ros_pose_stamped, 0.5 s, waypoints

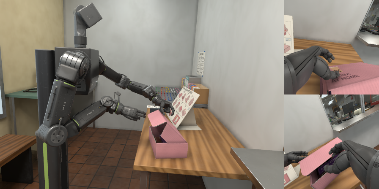R 387 -52 197, 68 60 -43, 66 -75 1, 35, tips 12 15 104, 20 63 105, 5 63 105, -8 34 55, -18 32 50. L 560 46 176, 9 -74 -67, -99 -14 2, 36, tips 12 -14 104, 20 -64 105, 5 -63 105, -8 -34 56, -18 -33 50. Base. Camera 314 -1077 503, 7 98 -19, 100 -6 4
right_pose: {position: {x: 0.3872, y: -0.0519, z: 0.1972}, orientation: {x: -0.788, y: -0.302, z: -0.503, w: 0.185}}
right_gripper: {position: 0.0353}
right_thumb: {thumb_x: 0.0124, thumb_y: 0.0153, thumb_z: 0.1044}
right_index: {index_x: 0.0200, index_y: 0.0633, index_z: 0.1053}
right_middle: {middle_x: 0.0051, middle_y: 0.0631, middle_z: 0.1049}
right_ring: {ring_x: -0.0085, ring_y: 0.0337, ring_z: 0.0555}
right_little: {little_x: -0.0182, little_y: 0.0324, little_z: 0.0495}
left_pose: {position: {x: 0.5602, y: 0.0463, z: 0.1757}, orientation: {x: 0.693, y: -0.596, z: 0.299, w: 0.275}}
left_gripper: {position: 0.0365}
left_thumb: {thumb_x: 0.0122, thumb_y: -0.0144, thumb_z: 0.1042}
left_index: {index_x: 0.0204, index_y: -0.0635, index_z: 0.1051}
left_middle: {middle_x: 0.0053, middle_y: -0.0634, middle_z: 0.1052}
left_ring: {ring_x: -0.0080, ring_y: -0.0336, ring_z: 0.0557}
left_little: {little_x: -0.0180, little_y: -0.0330, little_z: 0.0503}
base: {forward: 0.0000, left: 0.0000, turn_left: 0.000}

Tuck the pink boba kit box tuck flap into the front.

right_pose: {position: {x: 0.4293, y: 0.0073, z: 0.2032}, orientation: {x: -0.787, y: -0.360, z: -0.456, w: 0.209}}
right_gripper: {position: 0.0354}
right_thumb: {thumb_x: 0.0125, thumb_y: 0.0154, thumb_z: 0.1044}
right_middle: {middle_x: 0.0051, middle_y: 0.0630, middle_z: 0.1048}
right_ring: {ring_x: -0.0085, ring_y: 0.0338, ring_z: 0.0551}
right_little: {little_x: -0.0180, little_y: 0.0324, little_z: 0.0495}
left_pose: {position: {x: 0.5604, y: 0.0471, z: 0.1749}, orientation: {x: 0.692, y: -0.596, z: 0.299, w: 0.274}}
left_gripper: {position: 0.0386}
left_thumb: {thumb_x: 0.0095, thumb_y: -0.0120, thumb_z: 0.1038}
left_index: {index_x: 0.0211, index_y: -0.0633, index_z: 0.1050}
left_middle: {middle_x: 0.0057, middle_y: -0.0635, middle_z: 0.1051}
left_little: {little_x: -0.0175, little_y: -0.0327, little_z: 0.0498}
base: {forward: 0.0000, left: -0.0001, turn_left: 0.000}
